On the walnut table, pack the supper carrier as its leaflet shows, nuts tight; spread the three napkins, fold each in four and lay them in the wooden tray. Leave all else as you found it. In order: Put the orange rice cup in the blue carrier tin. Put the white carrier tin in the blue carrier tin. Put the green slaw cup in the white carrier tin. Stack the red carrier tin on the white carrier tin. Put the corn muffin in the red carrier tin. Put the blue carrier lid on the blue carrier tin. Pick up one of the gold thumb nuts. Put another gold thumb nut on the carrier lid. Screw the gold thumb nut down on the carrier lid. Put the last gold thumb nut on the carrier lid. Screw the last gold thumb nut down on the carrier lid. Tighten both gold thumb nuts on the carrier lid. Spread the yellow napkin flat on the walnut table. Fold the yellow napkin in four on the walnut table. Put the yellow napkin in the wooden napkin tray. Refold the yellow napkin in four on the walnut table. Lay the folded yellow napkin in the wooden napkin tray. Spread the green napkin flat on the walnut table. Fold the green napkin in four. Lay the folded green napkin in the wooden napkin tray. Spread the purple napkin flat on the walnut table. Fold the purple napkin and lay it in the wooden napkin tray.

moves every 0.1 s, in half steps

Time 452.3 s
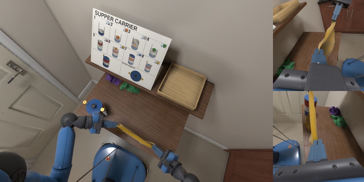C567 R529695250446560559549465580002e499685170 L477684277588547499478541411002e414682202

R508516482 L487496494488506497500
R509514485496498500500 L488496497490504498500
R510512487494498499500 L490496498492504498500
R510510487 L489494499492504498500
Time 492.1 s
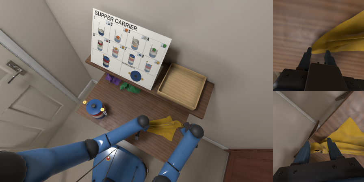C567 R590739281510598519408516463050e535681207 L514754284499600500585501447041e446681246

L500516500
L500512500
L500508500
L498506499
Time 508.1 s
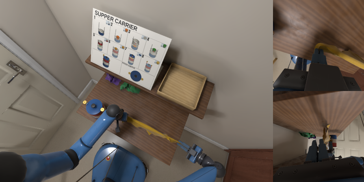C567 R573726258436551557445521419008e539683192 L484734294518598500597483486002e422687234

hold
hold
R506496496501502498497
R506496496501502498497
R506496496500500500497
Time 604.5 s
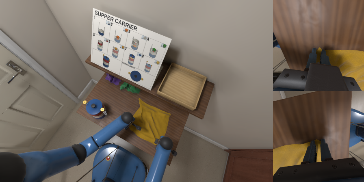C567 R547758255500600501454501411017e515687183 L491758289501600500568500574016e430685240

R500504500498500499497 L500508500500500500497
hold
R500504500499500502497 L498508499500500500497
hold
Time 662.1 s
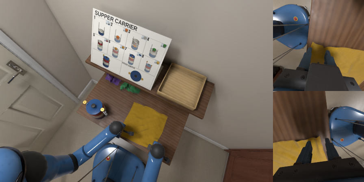C567 R535751247502600503454504411040e511710170 L478752276502600503546496589040e414710228

R499486502 L499486502503500499500
R500490500 L500492500
hold
hold
hold
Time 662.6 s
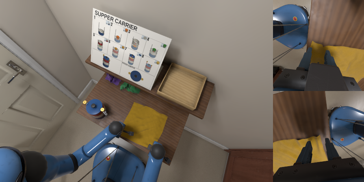C567 R535749247502600504454505411040e511710170 L478749277502600504546495589040e414710228

R504500506 L502500505
R507500512500500500504 L504500511500500500504
R512500521 L510500520
R516500532500498500508 L514500531498498499508
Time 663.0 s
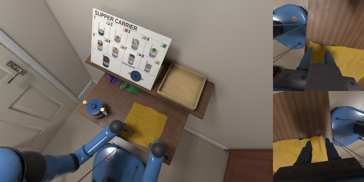C567 R536749250502600504454505411040e512710174 L479750279502600504546495589040e416710229

R521502541 L517500539
R525502547497498501504 L520500542499498502508
R526500548 L521500545499498502500
R526500548498498499505 L521500545497498501505
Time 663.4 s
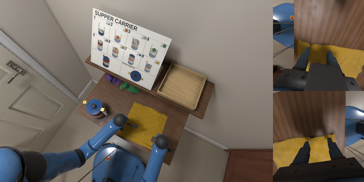C567 R542750260502600503455503411052e515710185 L483750288502600503545497589052e424710235

R526500548 L521502545
R525502545499498502503 L520502542500498500503
R523504540499498502500 L518502537500498500500
R519506535 L516506532
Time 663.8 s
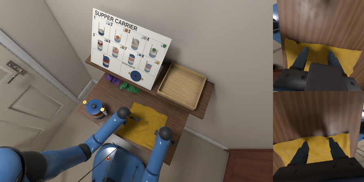C567 R547750268501600501456502410060e520709195 L487750297501600502543498590060e431709242

R512510526500500500500 L511512523499500502500
R508514515 L508514517
R505518509497500501500 L506516511
R503518508 L504518506498500499500
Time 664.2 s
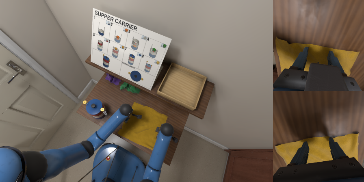C567 R549754274500600500457500410060e521708200 L489754302500600501543499590060e433708246

R504516506 L502518505
R503514504 L502514505
R503510504 L503510504
R501506503 L502504501
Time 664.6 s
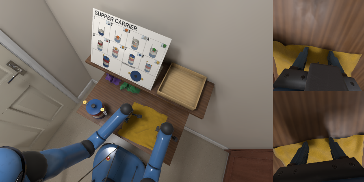C567 R550757275500600500457500410060e522708201 L490757303501600500543500590060e434708246

hold
L500500500
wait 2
L500500500
R500502500 L500502500
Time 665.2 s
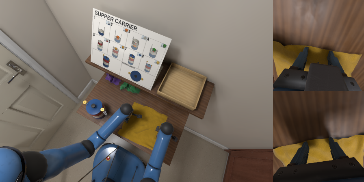C567 R550757275500600500457500410060e522708201 L490757303501600500543500590060e434708246

L500506500
R500502500 L500508500
R500502500 L498508499
R500504500
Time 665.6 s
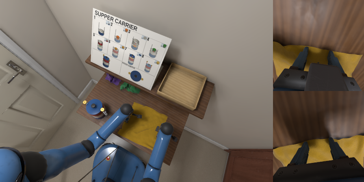C567 R550758275500600500457500410060e522708201 L490758303501600500543500590060e434707247

R500504500500500500495 L500508500499500502495
R500504500
R500506500500500500495 L498508499500500500495
R500506500500500500495
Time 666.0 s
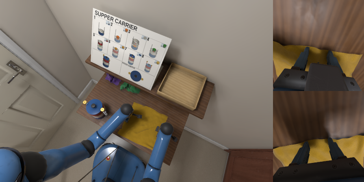C567 R550758275500600500457500410052e522708201 L490758303500600500543500590055e434707247

L500508500500500500496
hold
R502504501500500500495 L500508500500500500495
hold
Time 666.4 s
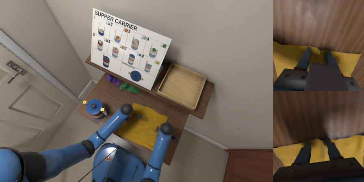C567 R550758275500600500457500410047e522708201 L490758303500600500543500590047e434707247

R502506501500500500497 L500508500500500500497
hold
R500506500500500500495 L500508500498500499495
hold
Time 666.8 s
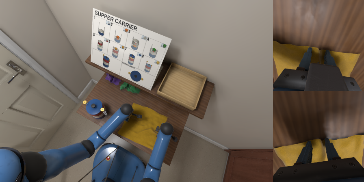C567 R550758275500600500457500410039e522708201 L490758303501600500543500590039e434707247

R500504500500500500497 L500508500500500500497
hold
R501506503500500500495 L500510500500500500495
hold
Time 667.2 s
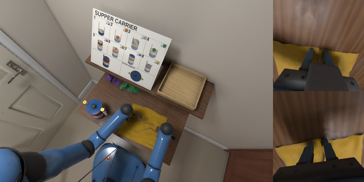C567 R550758275500600500457500410031e522708201 L490758303500600500543500590032e434707247

R500506500500500500497 L500508500500500500497
hold
R502504501498500499495 L500508500500500500495
hold
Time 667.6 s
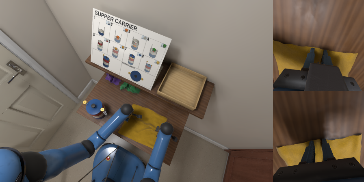C567 R550758275501600500457500410024e522708201 L490758303500600500543500590025e434708247

R499506502500500500497 L500508500500500500496
hold
R500504500499500502495 L500510500498500499495
hold
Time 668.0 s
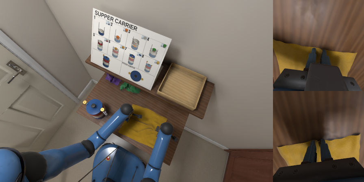C567 R550758275500600500457500410016e522708201 L490758303501600500543500590018e434707247

R500506500500500500497 L498508499500500500496
L498508499
R500506500500500500496 L498508499500500500495
hold
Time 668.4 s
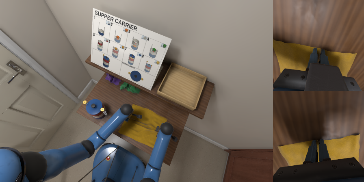C567 R550758275500600500457500410010e522708201 L490758303501600500543499590011e434708247

R500506500500500500497 L500508500499500502497
hold
R502506501497500501497 L500510500498500499497
hold
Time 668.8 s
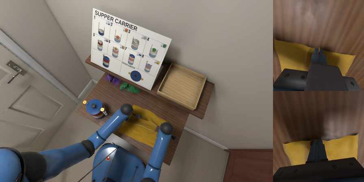C567 R550758275500600499457500410002e522708201 L490758303501600500543500590003e434707247

R502506501500500500500 L499508502500500500497
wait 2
R500506500500500500504
hold
L498508499500500500504
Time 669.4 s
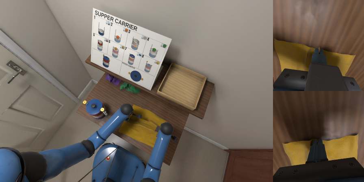C567 R550758275500600500457500410002e522708201 L490758303501600500543500590002e434707247

hold
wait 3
R503504499 L500506500
R502500501 L500500500
R500492500 L500492500
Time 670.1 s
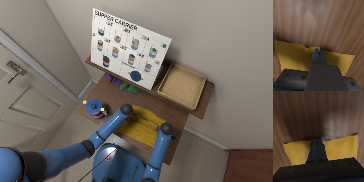C567 R550757275500600500457500410002e522708201 L490758303501600500543500590002e434708247

R500482500 L500482500
R501474498 L500472500
R501468498 L500468500
R501466498504502497500 L502466501503500499500
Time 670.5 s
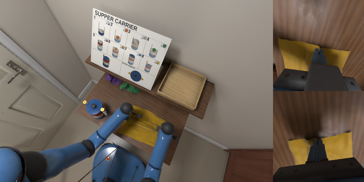C567 R550751275500600501457501410002e522708201 L490752303501600500543499590002e435707247

R501466498506502496500 L505466503508502497500
R502464496511504494500 L507464503511504494500
R504460495515504492500 L508460506515504492500
R507458494518506491500 L510456507518506491500
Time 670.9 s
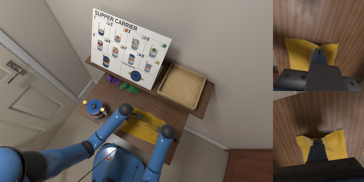C567 R551743274506599510454512412002e521709198 L492743304506599510545488588002e434708246

R507458494518506491500 L511458505519506491500
R507456494518506489500 L511458505519506491500
R505458494518506489500 L513458506518506489500
R505458494518506489500 L512458508518506489500
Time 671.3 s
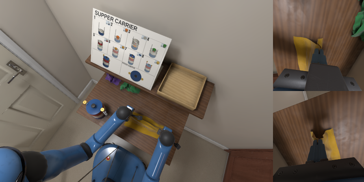C567 R552733273514596524452528417002e518710192 L495733305514596524548472583002e432708243

R507458494518506489500 L512460508518506489500
R507464494517508488500 L516464508518508491500
R509470491516510490500 L522468510516510490500
R512478488513514491500 L530476516514514489500
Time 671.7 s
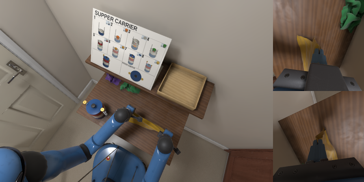C567 R554726271523591534449542425002e516710186 L499726307524591534551458575002e431709241

R515484487513516491500 L538484518513516491500
R516490485511520490500 L543490520513520491500
R517494483511522490500 L547494522511522490500
R515496483511524492500 L550496521509522491500
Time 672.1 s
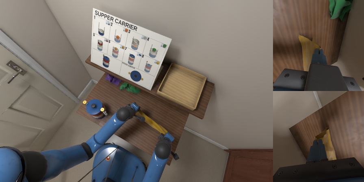C567 R557724268535586538442552437002e514710179 L509724312535586537558449563002e433708243

R515496483509524491500 L551496519509522491500
R514496484508522488500 L551494519510524489500
R513496486508522488500 L552496520510524489500
R511496485510524489500 L553496518510522489500
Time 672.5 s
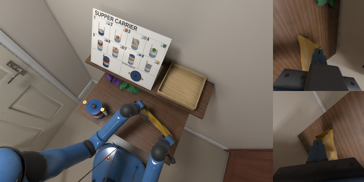C567 R560723265548580536436560452002e512710174 L521723317548580536564440548002e437707247

R510496487508524488500 L554496516508522488500
R512498488507522490500 L554494516508524488500
R511496490507522490500 L555496515508524488500
R510496489506524487500 L556496513506522487500
